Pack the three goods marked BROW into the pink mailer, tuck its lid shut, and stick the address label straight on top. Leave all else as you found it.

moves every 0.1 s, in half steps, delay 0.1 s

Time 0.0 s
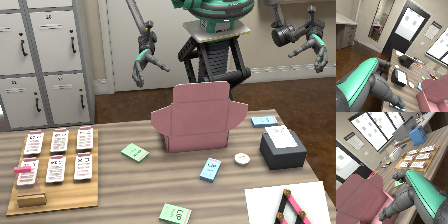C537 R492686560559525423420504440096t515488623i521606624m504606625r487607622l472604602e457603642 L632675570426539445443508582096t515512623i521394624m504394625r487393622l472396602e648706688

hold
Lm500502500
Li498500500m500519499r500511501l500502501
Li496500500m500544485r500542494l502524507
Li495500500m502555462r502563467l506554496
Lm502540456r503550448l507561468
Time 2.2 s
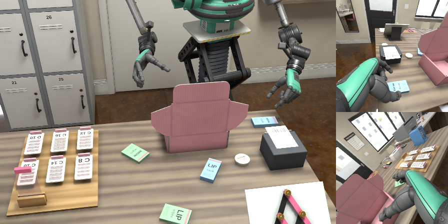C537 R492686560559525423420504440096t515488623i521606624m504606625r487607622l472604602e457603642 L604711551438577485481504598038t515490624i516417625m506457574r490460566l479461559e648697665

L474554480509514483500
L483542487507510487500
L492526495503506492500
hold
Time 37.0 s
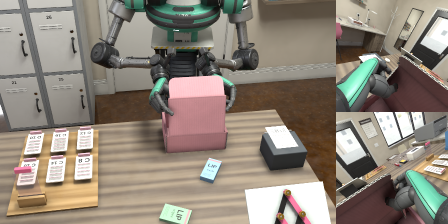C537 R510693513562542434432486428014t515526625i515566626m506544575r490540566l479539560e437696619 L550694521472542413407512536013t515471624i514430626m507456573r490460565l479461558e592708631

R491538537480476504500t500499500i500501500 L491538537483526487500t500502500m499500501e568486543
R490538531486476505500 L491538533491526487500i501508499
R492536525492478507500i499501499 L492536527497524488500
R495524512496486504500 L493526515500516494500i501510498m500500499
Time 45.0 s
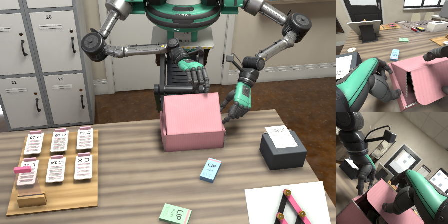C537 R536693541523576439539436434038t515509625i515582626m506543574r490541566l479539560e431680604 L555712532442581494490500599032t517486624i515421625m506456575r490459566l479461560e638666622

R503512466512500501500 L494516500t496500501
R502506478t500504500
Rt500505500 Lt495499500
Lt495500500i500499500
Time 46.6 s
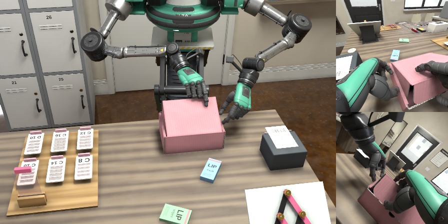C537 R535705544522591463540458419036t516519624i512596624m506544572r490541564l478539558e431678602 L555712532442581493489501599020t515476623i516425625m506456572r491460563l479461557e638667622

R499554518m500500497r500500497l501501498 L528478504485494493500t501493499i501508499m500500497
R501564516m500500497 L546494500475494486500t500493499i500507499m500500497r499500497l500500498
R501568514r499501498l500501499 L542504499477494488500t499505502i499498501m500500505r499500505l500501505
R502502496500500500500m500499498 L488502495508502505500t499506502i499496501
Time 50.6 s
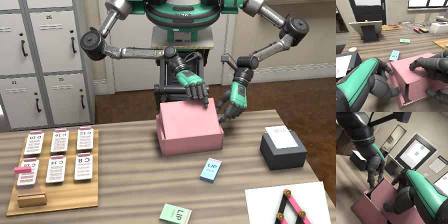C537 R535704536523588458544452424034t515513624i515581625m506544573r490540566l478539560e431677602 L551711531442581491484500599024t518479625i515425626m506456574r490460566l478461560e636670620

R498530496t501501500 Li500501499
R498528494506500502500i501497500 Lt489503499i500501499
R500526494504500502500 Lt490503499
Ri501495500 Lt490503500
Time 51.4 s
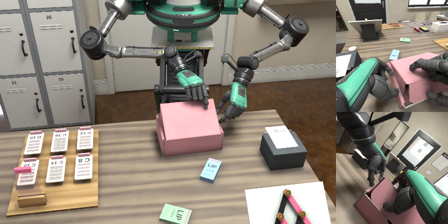C537 R535704537523588459544453423035t516513624i515583625m506543574r490540566l478539560e431675600 L551711531442581493484497599024t510481624i516428625m506456574r490460566l478461560e635670619

R502470494471498494500t500501500i501496500m500501500 L496520504t501501500i499497501
R503486486480500496500i500501500m500501499 Lt507499500i498495502
R502496478486500497500t500502500i499503500 Lt508498500
R504502476494500498500i499504500 Lt506498500i498495501
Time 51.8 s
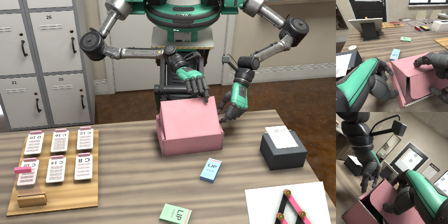C537 R535698536526579445543439433035t515511624i516578625m506544575r490540566l478539560e430678603 L552711531442581494483496599025t511482624i516428625m506456574r490460566l478461560e635670619

R502504480500500500500t499503500 Lt503499500i498495501
R501504486502500500500 Li498494501
Rt499504500
Li498493501
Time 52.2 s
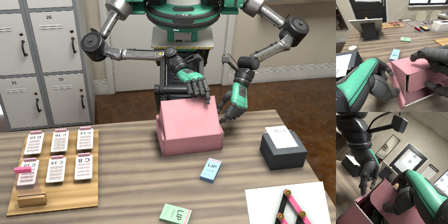C537 R536698533526579444543439434037t515511624i515581625m506544575r490540566l478539560e431679603 L552711531442581493483496599024t515481624i515428625m506456574r490460566l478461560e635670619

R500502494t499504500
R500504494502500500500 Li498493501
R500512494508500501500t500504500 Li498492501
R498520494516500503500e501484488
R498528496522500504500
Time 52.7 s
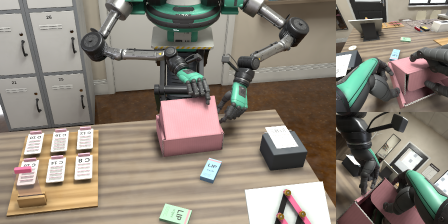C537 R536699533526580446543441432035t515513624i515581625m506544574r490540566l478539560e431678602 L552711531442581493483496599024t515481624i515428625m506456574r490460566l478461560e635670619

R498534496524500504500 Li497492501
R500536498524500504500
R500538496524500504500m500501503 Li498494501
R502526496516500503500m500501503
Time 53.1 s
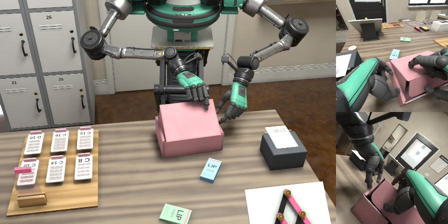C537 R535704534523589460544453423035t514513624i515582625m506543572r490540566l478539560e432675600 L551711531442581493484497599027t515481624i515422626m506456574r490460566l478461560e635670619

R502514496i500499500m500501504 Li498498500
Li498498500
Rm500499500
R498508498t501501499m500500499 Li498499500
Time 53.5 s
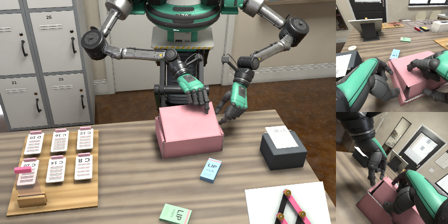C537 R535707534522591465545459421035t515514625i515582625m506544576r490540566l478539560e432675599 L551711531442581493484497599026t515481624i515423626m506456574r490460566l478461560e635670619

R490508503504498502500m500500498
R481510512506496502500t501500500i501498501 L498518502i498500499
R479514516t500498501 L502500504
R485518519i500495500 L510480505i498501499
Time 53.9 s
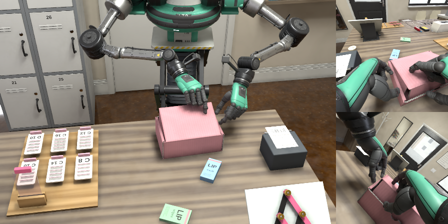C537 R533708536523592468546461421036t516514624i515585626m506544574r490540566l478539560e430674600 L551711531442581494484496599026t515481624i515423625m506456574r490460566l478461560e635670619

R489522517i500494500 L522472502494498494500i500502500
R491528515i500494500 L534482503483496489500i501502500
R493530511i500494500 L542496505475496486500i501502500
R494526506 L548504502471496484500t500498500i501502500
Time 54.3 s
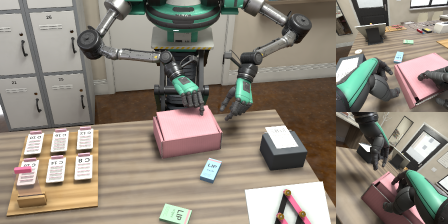C537 R531712539523592468546461421036t515512625i515582626m506544574r490540566l478539560e428676603 L557708531447584487482504598026t515481624i514424625m506456574r490460566l478461560e638667622

R494524502 L552508502469494482500t500496500i500505500
R494522500e496500504 L552508502469494482500t500496500i500504500
R496514500 L550508502469494482500t500496500i500504500
R496510500i500496499 L550508502467494483500t500496500i500504500
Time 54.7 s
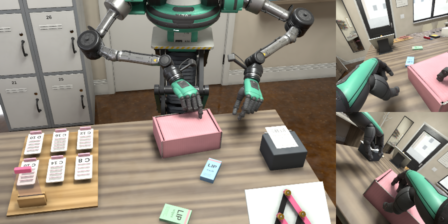C537 R530716540523592468546460421035t515512625i515582626m506544574r490540566l478539560e427677604 L569709531459584465480529593020t515477624i515428625m506456574r490460566l478461560e643664630

L550508502467494483500t500501500i500501500
L550506502469494482500t500496499i500505499m500500499r500500499l501500499e510490527
Ri500494500 L550508500468494480500t500501500i500501500m501500500r500501500l501500500
Ri499494500 L550512496466494481500t500496499i500504499m500500499r500500499l500500499
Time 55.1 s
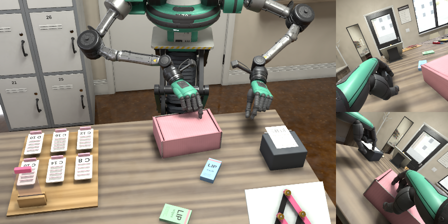C537 R530716540523592467546460421036t515512625i515582625m506544574r490540566l478539560e427677605 L581710531471577444481553583015t515474624i515432625m506457574r490460566l479461559e645662637

L550514494467496483500t501493499i501507499m500500497r500500497l500500498
Ri499493500 L550516492467496483500t501490498i502510498
L548516492469494482500t500502501i500498501m500500502r500500501l500500501
Ri500493500 L544516493471494482500m500500502
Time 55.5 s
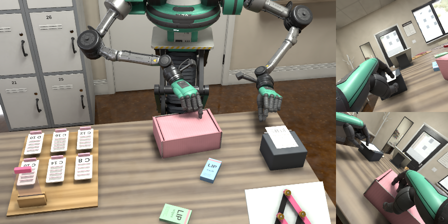C537 R530716540523592467547460421036t515512625i515582625m506544574r490540566l478539560e427677605 L592713529483564425487574566004t516467623i517439624m506457571r490460563l479461558e645665642

L534514495475496486500m500500502
L522510496483498491500m500500501r500500501
Ri500493500 L512506497492498495500
hold
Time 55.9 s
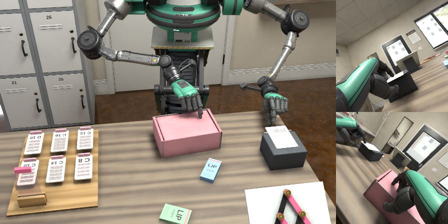C537 R530716540523592467547460421036t515512625i515582625m506544574r490540566l478539560e427677605 L599715527490553415492584553014t515473624i516433625m507457574r490460566l478461559e643670643

hold
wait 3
Ri501492500 L498500498
hold
hold
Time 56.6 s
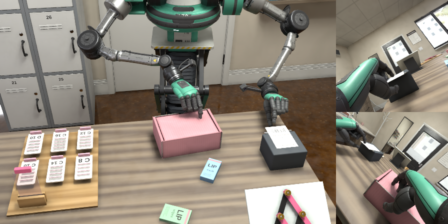C537 R530716540523592467547460421036t515512625i515582625m506544574r490540566l478539560e427677605 L599715527491552415492585553014t515474624i516433625m507457574r490460566l478461560e642671643

hold
R494490500504502502500t500502500i500494500 L501498488t500497500i500502500
R490472501508502501500t500507500i500491500 L504498476t500494500i500504500
R478462496518502497500t500511500i500490500 L506496471i500504500
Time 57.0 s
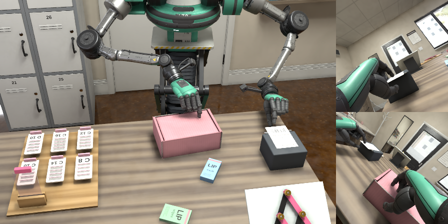C537 R529715540523592469546461420032t515513625i515577626m506544574r490540566l478539560e427677604 L599715526491552415492585553012t515472624i516433625m507457574r490460566l478461560e642671643

R463464493528504494500t500511500i500494500 L504498474t500495500i500505500
R454466481533504491500t500509500i500494500 L504496476t500496500i500505500
R453468470535504491500i500495500 L502498480t500496500i500505500
R455472459537504491500t500502499i500496499 L503498488t499496500i500505500
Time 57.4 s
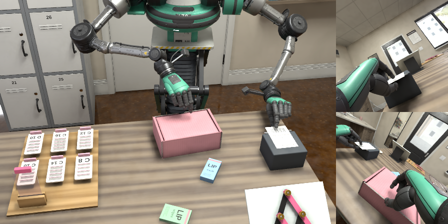C537 R521707537527595487542476412016t515525625i516568626m506544574r490540566l478539560e422669603 L600714520491552415492585553003t515466624i516439626m507457574r490460566l478461560e640674640

R456478453537504491500t500507498i500492498m500500499r500500499l501500499 Lt500496500i501505500
R456482449537506491500t499501500i499500500m500500501r500500501l501500500 Lt500495500i501505500
R456486449537506491500m500500501r500500501 L500500500t500495500i501505500
R456490449537504491500r500500501 Lt500495500i500503500
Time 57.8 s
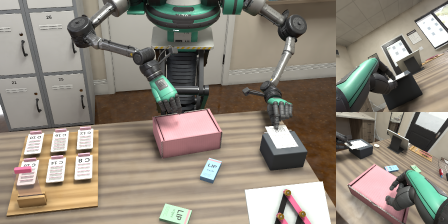C537 R512703528533593512538499407009t515529624i515564625m506544574r490540566l479539559e421661600 L601714519491552415492585553000t515461625i516445626m507457574r490460566l478461560e640675640

R456492449537504491500t500499500 Lt500497498i500505498
R458494451535506491500 Lt501493497i501509496m500500497r500500498l501500498
R460494453533506491500 Lt501490496i502513495r500500497
R469498462528504494500 Li502512495m500500497r500500497l501499497
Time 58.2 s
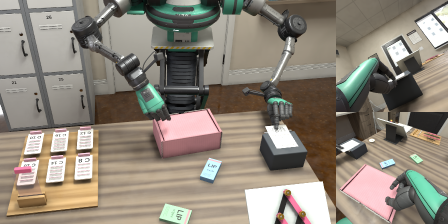C537 R503701518541584536535521409012t515528624i515566626m506544575r490540567l479539560e427659595 L601714519491552415492585553000t515459624i516446625m507457573r490460565l479461559e640675639

R478500476518502495500 Lm500500497r500500497
R487498489508502497500 Lm500500497r500500497l501500498
R494500496 Li502511496m500500497r500500497l500500498
Lm500500497r500500497l500500498
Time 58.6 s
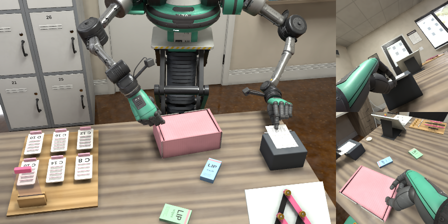C537 R499700514544578544535531411012t515528624i515566626m506544575r490540567l479539560e433658591 L601714519491552415492585552000t515459624i516446625m507457569r490460561l479460556e640675639

hold
L500500500m500500497r500499497l500499498
L500484500
L500466502
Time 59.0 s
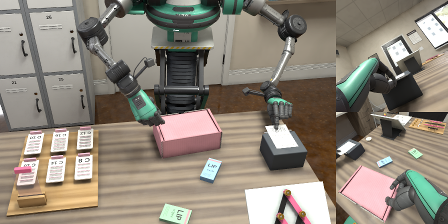C537 R499700514544578544535531411012t515528624i515566626m506544575r490540567l479539560e433658591 L601714518491552415492585553000t515458624i516446625m507456566r490460558l479460553e640675639

L498450502i502512496m500499498r500499499l500499498
L498438502
L500424502
L494412500t501491497m500499499r499499499
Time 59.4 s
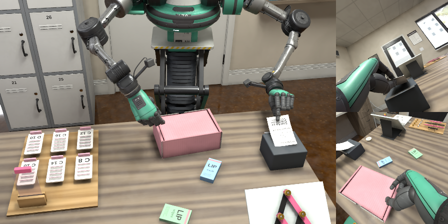C537 R499700514544578544535531411012t515528624i515566626m506544575r490540567l479539560e433658591 L601703519491552415492584553000t515458624i517448625m507456563r490458557l478458551e643669640

L468418502e513462493
Re500492498 L440434505498498500500e501494486
L416466509e482536481
L400490510500496500500e468566474
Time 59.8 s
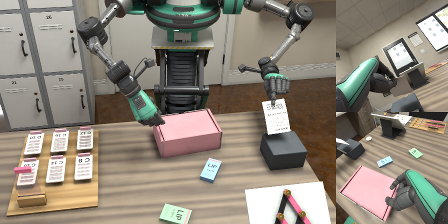C537 R499700514544578544535531411012t515528624i515566626m506544575r490540567l479539560e433658591 L592687519492552415492585552000t515458624i517448625m507455563r490458556l478458551e645662639

L393506512500496500500e455580469
L392508510e445580468
L394508510500498500500e439576467
L395508512500496500500e431570465
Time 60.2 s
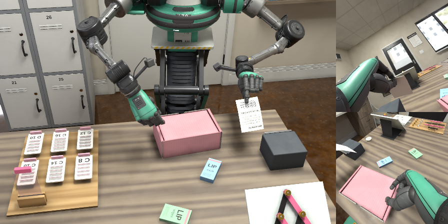C537 R499700514544578544535531411012t515528624i515566626m506544575r490540567l479539560e433657591 L569688522494552415491585552000t515458624i517448625m507455563r490458556l478458551e636678633

L393508512e425566466
L393506512500498500500e419558466
L395508512500496500500e415552468
L397506512e411544471
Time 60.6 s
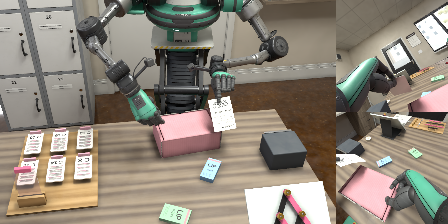C537 R499700514544578544535531411012t515528624i515566626m506544575r490540567l479539560e433657591 L546690525496552415489585552000t515458624i517448625m507455563r490458556l478458551e620692625

L399508512500498500500e412538475
L406506509500498500500e416528476
L426506508500498500500e432518481
L448504506e453510490
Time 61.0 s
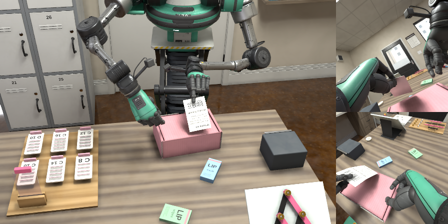C537 R499700514544578544535531411012t515528624i515566626m506544575r490540567l479539560e433657591 L525691527498552415488585552000t515458624i517448625m507455563r490458556l478458551e601701620

L474502504e475504494
hold
hold
hold
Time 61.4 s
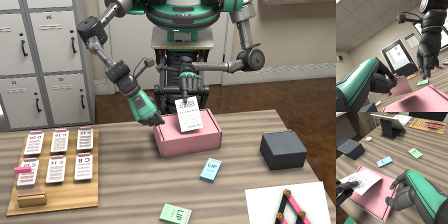C537 R499700514544578544535531411012t515528624i515566626m506544575r490540567l479539560e433657591 L520692528499552415488585552000t515458624i517448625m507455563r490458556l478458551e594702618

L500498500
hold
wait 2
L502500502
L502500502500498500500
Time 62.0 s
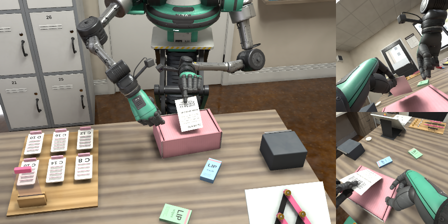C537 R499700514544578544535531411012t515528624i515566626m506544575r490540567l479539560e433657591 L520691528498552415488585552000t515458624i517448625m507455563r490458556l478458551e595702618

hold
hold
R508500501 L498504500499496508500
R518500503 L498508498495492516500
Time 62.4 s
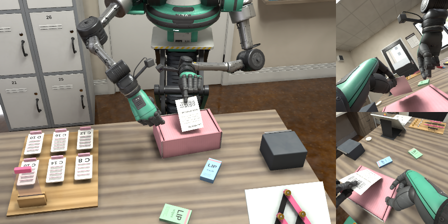C537 R499700514544578544535531411012t515528624i515566626m506544575r490540567l479539560e433657591 L520691528499552415487585552000t515458624i517448625m507455563r490458556l478458551e594702618

R526500502 L500510498495490518500
R530500502 L500512498495488516500
R536500503 L498520504497492512500
R540502503 L497528512
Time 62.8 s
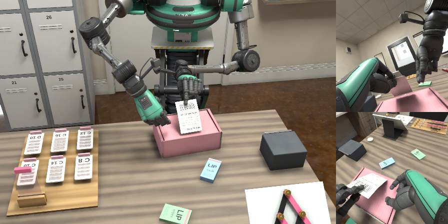C537 R505701514544578544535531411012t515528624i515566626m506544575r490540567l479539560e435658590 L520694527499549413472584547000t515458624i517448625m507455563r490458556l478458551e590704620

R542502505 L497530518t502491497r500499500
R541504505 L496530520
R539508505 L495532518
R530512504 L495532516
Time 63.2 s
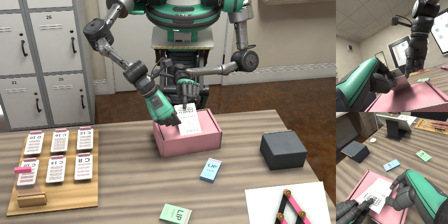C537 R514701515544578544535531411012t515528624i515566626m506544575r490540567l479539560e439658588 L519701531499549413471583547000t515458624i517448625m507455563r490457556l478458551e589705623

R524514504 L497530512
R518514505 L497528510
R514512503 L498518506
R510510503
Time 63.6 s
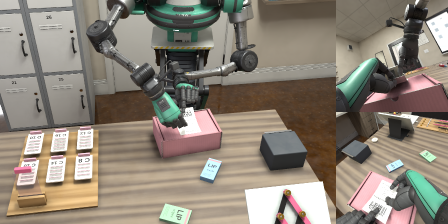C537 R519704516544578544535531411012t515528624i515566626m506544575r490540567l479539560e442660587 L519707534499549413471583547000t515458624i517448625m507455563r490457556l478458551e589706625

hold
hold
hold
hold
R500514504
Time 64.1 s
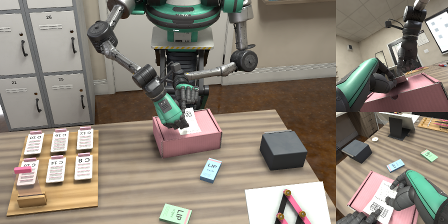C537 R520705516544578544535531411012t515528624i515566626m506544575r490540567l479539560e443660587 L519707534499549413471583547000t515458624i517448625m507455563r490457556l478458551e589707625

R500526506
R500528506500498500500
R500522502e502502500
R500514500
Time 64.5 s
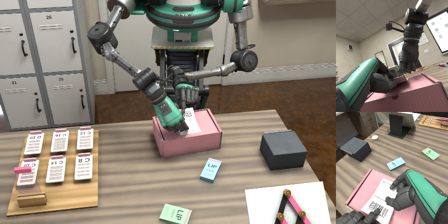C537 R519710517544578544535531412012t515528624i515566625m506544575r490540567l479539560e443662588 L519707534499549413471583547000t515458624i517448625m507455563r490457556l478458551e589707625

R500512502
hold
Ri499504501
Ri499505501
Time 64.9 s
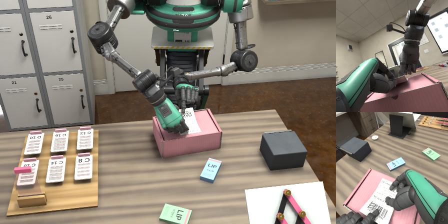C537 R520710516544578544535530411011t515528624i516563625m506544575r490540567l479539560e443662588 L519707534499549413471583547000t516458624i517448625m507455563r490457556l478458551e589706625

Lt502493498i501508497
Ri498506501 L500498500t500498499i500503499
Ri498507501 L500496500t500501500i500499500
L500496502t500501500
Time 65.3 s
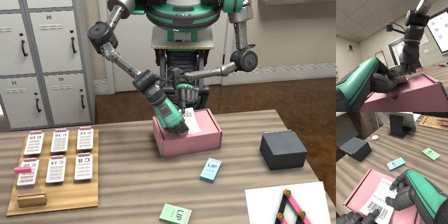C537 R520710517544578544535530411011t515528624i516563625m506544575r490540567l479539560e443662588 L519707534499549413471583547000t515459624i517448625m507455563r490457556l478458551e589706625

Ri498508502 L500496502t500502500i500498500
Lt500502500i500497500e502498494
Ri498509502 Lt500505500i499493500m500500502r500501501l500501501
Lt500510499i499490500m500499504r500500503
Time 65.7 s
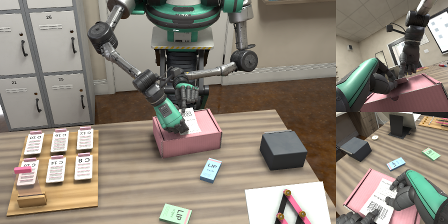C537 R520710517544578544535530411011t515528624i515563625m506544575r490540567l479539560e443662588 L519707534499549413471583547000t515462624i517446625m507455563r490457556l478458551e589706625

Ri498510501 Lt500511499m500501505r500501504l501502505
Lt501509499i499495500m500502507r500503504l501501504
Ri497511502 Lr500503504
Lm500500502r500502504l501501503
